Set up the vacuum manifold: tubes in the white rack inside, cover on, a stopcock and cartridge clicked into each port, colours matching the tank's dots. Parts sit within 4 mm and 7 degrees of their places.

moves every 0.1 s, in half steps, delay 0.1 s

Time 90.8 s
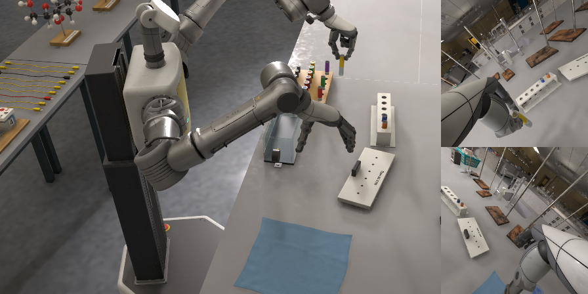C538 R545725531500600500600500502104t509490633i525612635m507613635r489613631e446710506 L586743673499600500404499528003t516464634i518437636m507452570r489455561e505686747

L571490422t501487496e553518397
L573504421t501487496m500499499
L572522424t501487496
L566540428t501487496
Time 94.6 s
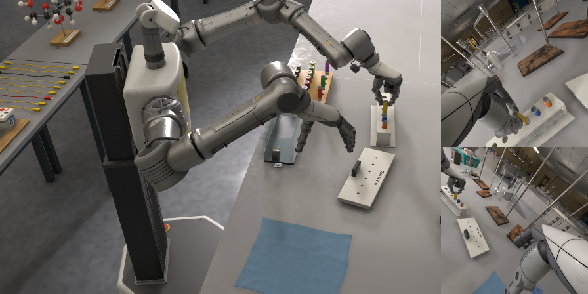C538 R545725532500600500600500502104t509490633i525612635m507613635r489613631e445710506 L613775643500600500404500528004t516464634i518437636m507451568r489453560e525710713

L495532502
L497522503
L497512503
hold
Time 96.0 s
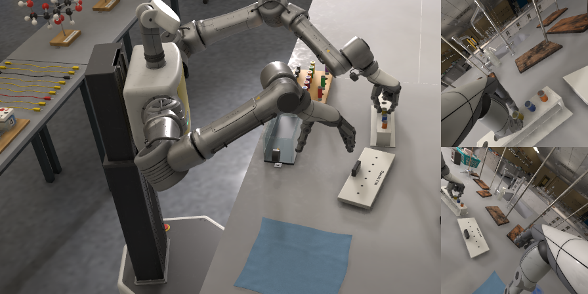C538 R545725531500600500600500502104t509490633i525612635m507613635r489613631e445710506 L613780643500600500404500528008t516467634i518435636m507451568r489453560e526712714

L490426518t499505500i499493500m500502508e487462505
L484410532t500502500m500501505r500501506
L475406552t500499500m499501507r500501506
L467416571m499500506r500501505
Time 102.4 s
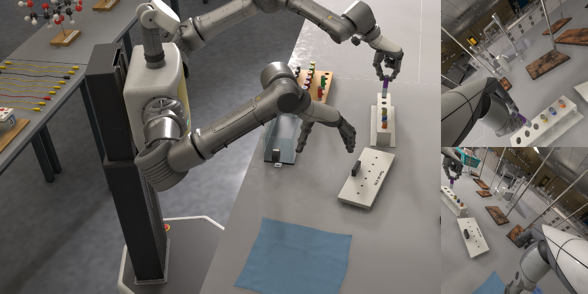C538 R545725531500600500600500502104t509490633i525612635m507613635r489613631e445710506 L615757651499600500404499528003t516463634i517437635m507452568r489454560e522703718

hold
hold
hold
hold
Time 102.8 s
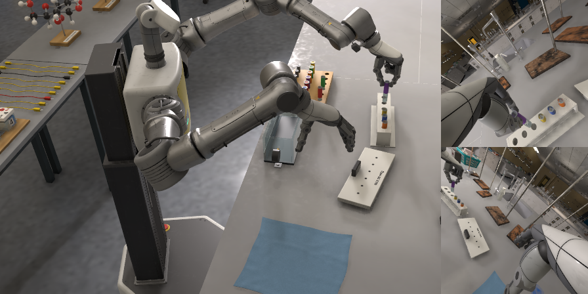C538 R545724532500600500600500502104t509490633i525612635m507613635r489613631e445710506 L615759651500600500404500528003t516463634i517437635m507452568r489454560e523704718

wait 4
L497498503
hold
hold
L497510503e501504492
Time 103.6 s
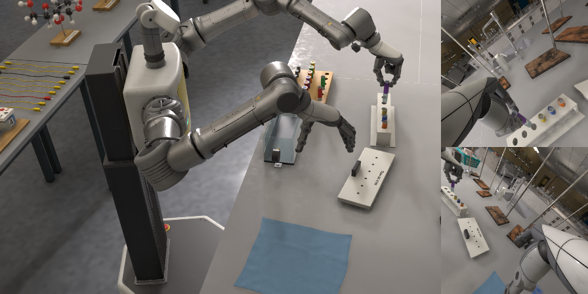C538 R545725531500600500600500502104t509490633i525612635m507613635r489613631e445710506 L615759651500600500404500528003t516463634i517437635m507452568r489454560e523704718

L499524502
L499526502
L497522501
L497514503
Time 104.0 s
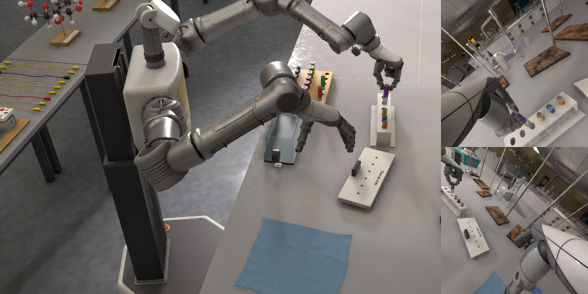C538 R545725531500600500600500502104t509490633i525612635m507613635r489613631e445710506 L615764651500600500404500528003t516463634i517437635m507452568r489454560e523705718

L497510503
L497508503
L497506501
L497506501
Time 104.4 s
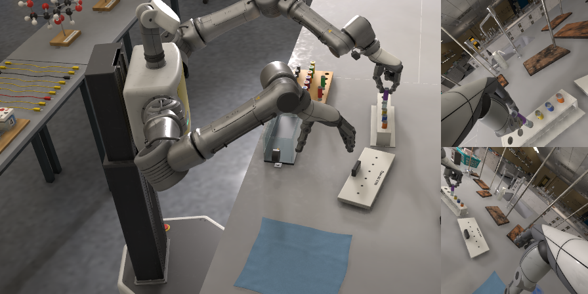C538 R545725532500600500600500502104t509490633i525612635m507613635r489613631e445710506 L615766651500600500404500528003t516463634i517437635m507452568r489454560e524706719

L497506501
L497504503
hold
hold
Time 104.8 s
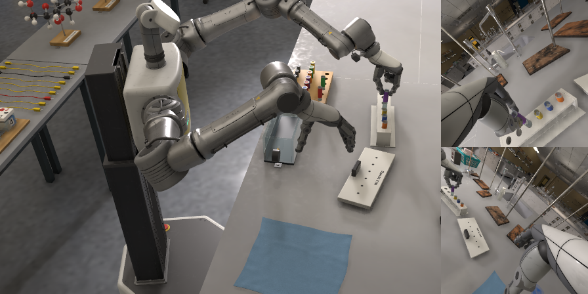C538 R545725531500600500600500502104t509490633i525612635m507613635r489613631e445710506 L615768651500600500404500528003t516463634i517437635m507452568r489454560e524707719

hold
L497510501
L496524500
L495536502
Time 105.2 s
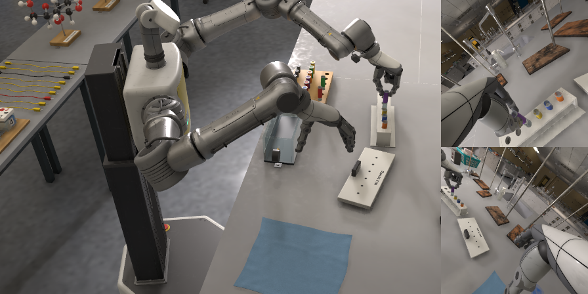C538 R545725531500600500600500502104t509490633i525612635m507613635r489613631e445710506 L615771651500600500404500528003t516463634i517437635m507452568r489454560e524708719

L495540502
L497538503e507518494
L497532503
L495520502
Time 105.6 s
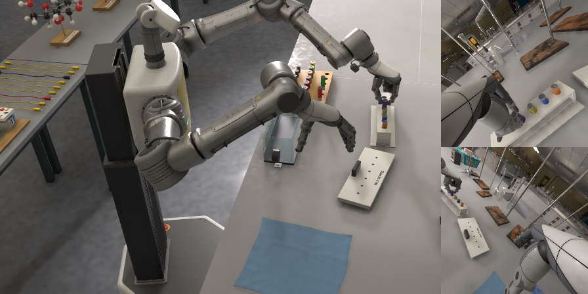C538 R545725532500600500600500502104t509490633i525612635m507613635r489613631e445710506 L615779651500600500404500528003t516463634i517437635m507452568r489454560e525711719

L495512502
hold
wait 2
Lt501493498i501507498
L497496503t500499500i500501500
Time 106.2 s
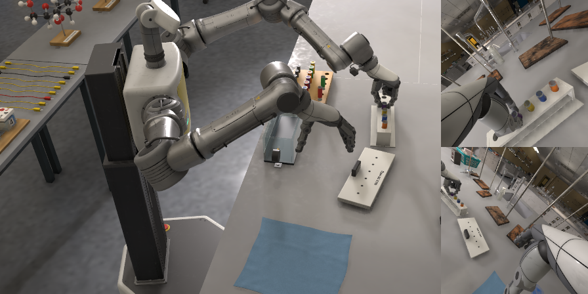C538 R545725531500600500600500502104t509490633i525612635m507613635r489613631e445710506 L614781651500600500404500528003t516463634i517436635m507452568r489454560e526712719

Lt500501500i500499500
hold
Lt500501500i500499500
L499494502
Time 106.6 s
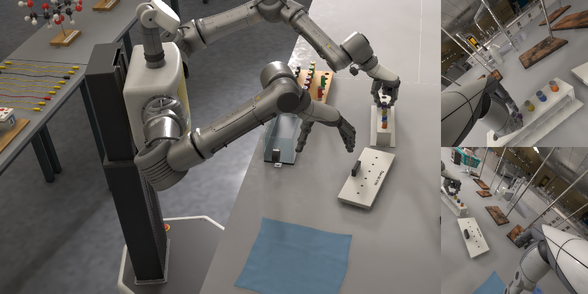C538 R545725531500600500600500502104t509490633i525612635m507613635r489613631e445710506 L614780651500600500404500528006t516465634i517435636m507452568r489454560e526712719

L497476503t499505500i499495500m500500501
L494456504t499506500i499493500m500500502r500502505
L482432512m500501507r500503507
L465418522m500501505r500502508e476448525
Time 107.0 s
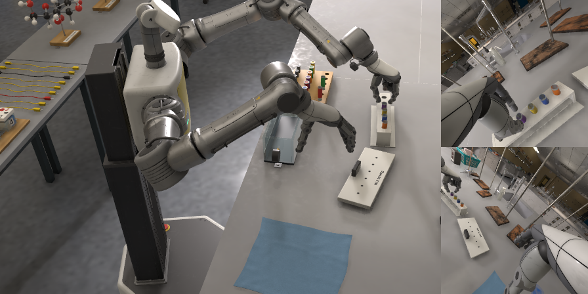C538 R545725531500600500600500502104t509490633i525612635m507613635r489613631e445710506 L614774651500600500404500528013t515470634i517429636m507452569r489455563e525710720

L444422539m500503506r500501506
L427436549m500502504r500500504
L416452558m500501504
L411470560e453458578
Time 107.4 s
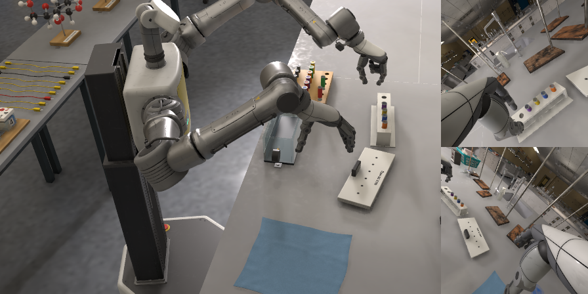C538 R545724532500600500600500502104t509490633i525612635m507613635r489613631e445710506 L600758661501600500404501528014t515471634i516427636m507455577r489457570e515695736

L408486563m500499502r500500501e449464578
R497498501 L406498562
L406514562m500499502
L409528561
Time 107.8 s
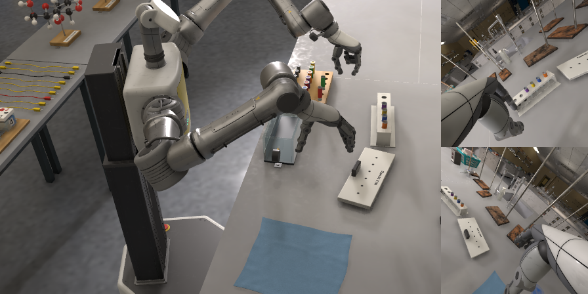C538 R545725531500600500600500502104t509490633i525612635m507613635r489613631e445710506 L580758673501600500404501528015t515471634i516427636m507454579r489457571e504689753

L416548558
L429564550e476524555
L448576534e495532537
L467578521e509540524
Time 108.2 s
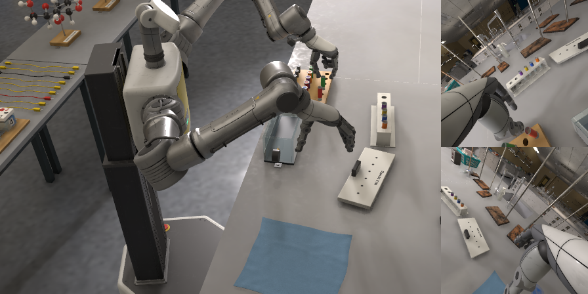C538 R545724532500600500600500502104t509490633i525612635m507613635r489613631e446710506 L566770683501600500404501528015t515471634i516427636m507454580r489457571e498694766

L484564511e515536511
L493542506
L497518503
hold
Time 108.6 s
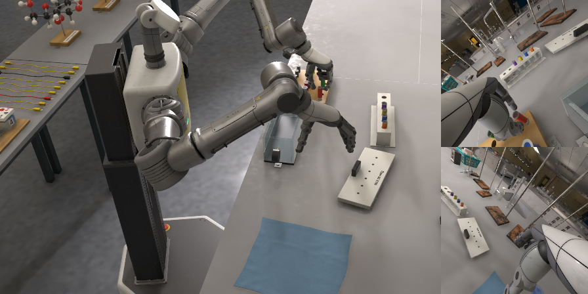C538 R545725531500600500600500502104t509490633i525612635m507613635r489613631e446710506 L564780685500600500404500528015t515471634i516427636m507454580r489457571e500699768

hold
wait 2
L497500501
hold
L499500502t501496500i500505500
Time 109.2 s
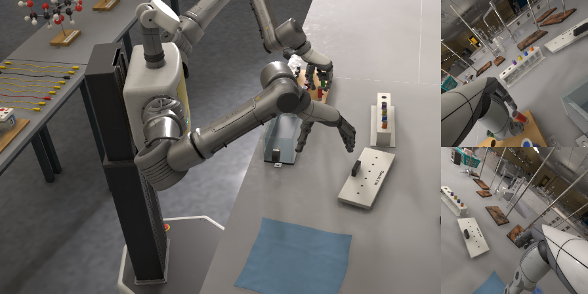C538 R545725531500600500600500502104t509490633i525612635m507613635r489613631e446710506 L564780684500600500404500528015t515471634i516427636m507454580r489457571e501700768

L501502503t501495500i500507500
Lt501495500i500507500
Lt501496500i501507500
Lt501496500i501507500
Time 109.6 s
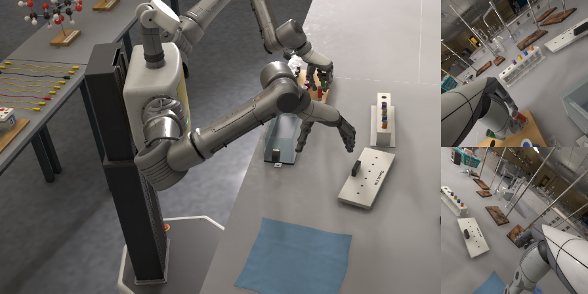C538 R545725531500600500600500502104t509490633i525612635m507613635r489613631e446710506 L564780685500600500404500528007t516466634i517434636m507454580r489457571e501700768

Lt501496500i501507499
Lt500497499
Lt501491497i502509496m500499498r500500498
L499490502t501485495i502514494m500500496r500500497
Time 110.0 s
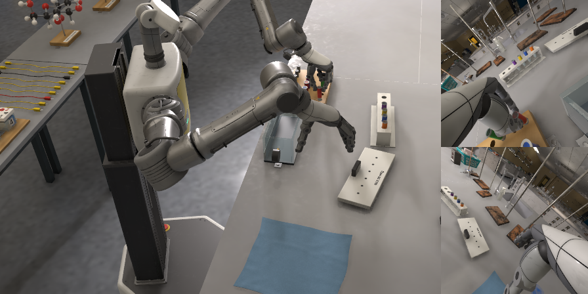C538 R545725531500600500600500502104t509490633i525612635m507613635r489613631e446710506 L564780685500600500404500528005t516466635i517437636m507453580r489457571e501700768

L499470502t501484495r500500497
L499442502t501485495i502514495m500500497r500500497
L503418499t501485495m500500497r500500497
L517400492t501486495m500500497r500500497e479446478
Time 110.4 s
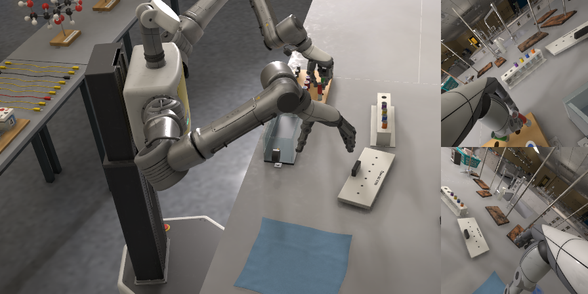C538 R545725531500600500600500502104t509490633i525612635m507613635r489613631e445710506 L565772685500600500404500528003t516464634i517438635m507453576r489456567e497694768

L532396486t501486496i502515495m500500497r500499497e489446465
L549402477t501486496m500500497r500499497e505456454
L565414471t501486496m500500497r500499497e520470443
L577430463t501486496m500500497r500499497e534484432
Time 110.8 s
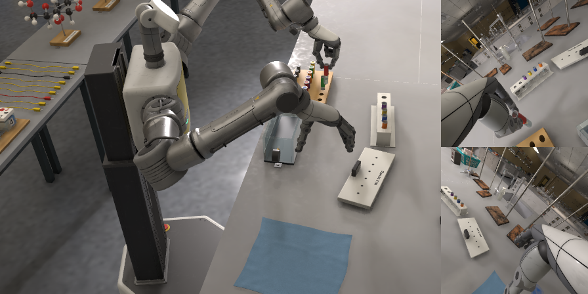C538 R545724531500600500600500502104t509490633i525612635m507613635r489613631e445710506 L573752680500600500404500529003t516464634i517438636m507453572r489456564e497685758

L587444459t501486496m500500497e544498423
L594462458t501486496m500499498r500499498e553510418
L600480456t501486496m500499498r500499499e559524412
L600502456t501486496r500499499e563538409
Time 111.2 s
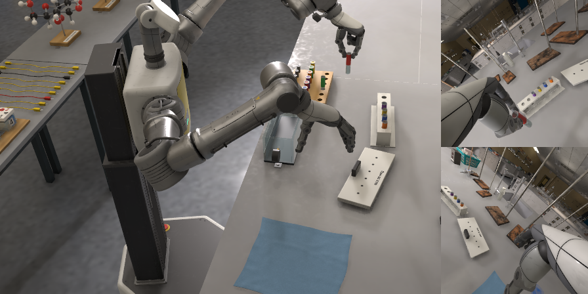C538 R545725531500600500600500502104t509490633i525612635m507613635r489613631e446710506 L590742672499600500404499529003t516465634i517438636m507452569r489455561e504685746

L597524457500498496500t501486496e563552409
L586546463t501486496e557560418
L568570473t501486496e547564435
L544574484t501486496e535556459
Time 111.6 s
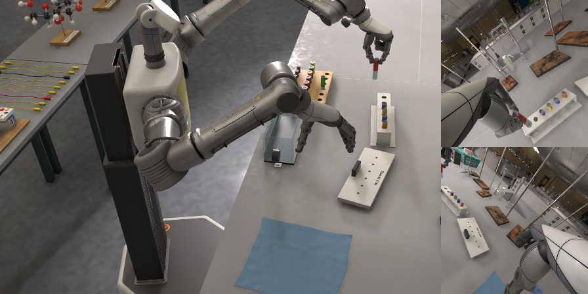C538 R545725531500600500600500502104t509490633i525612635m507613635r489613631e445710506 L612747662499600500404499528004t516464634i517438636m507452568r489454560e519697725

L519564495t501486496
L504542502t501486496
Lt501486496
Lt501486496
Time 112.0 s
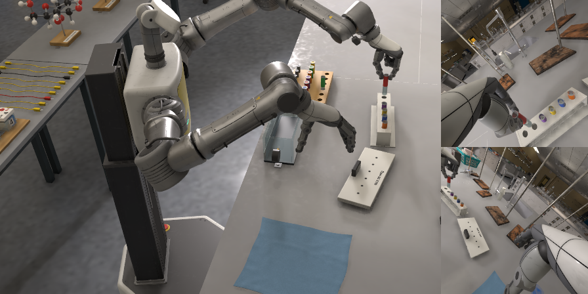C538 R545725532500600500600500502104t509490633i525612635m507613635r489613631e445710506 L617759660500600500404500528004t516464634i517438636m507452568r489454560e521702724

Lt501486496
Lt501486496
Lt501485496
Lt501485496
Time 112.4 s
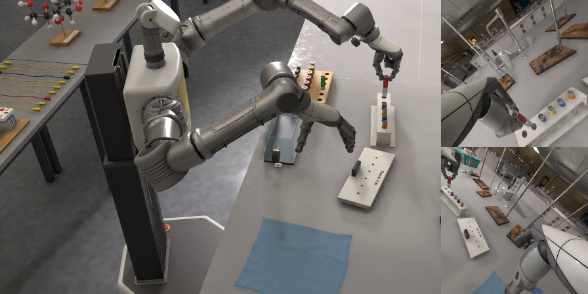C538 R545725531500600500600500502104t509490633i525612635m507613635r489613631e445710506 L617759660501600500404501528004t516464634i517438636m507452568r489454560e521702724

Lt501486496
Lt501486495
L499506502t501486495
L499518502t501486495
L499526502t501486496
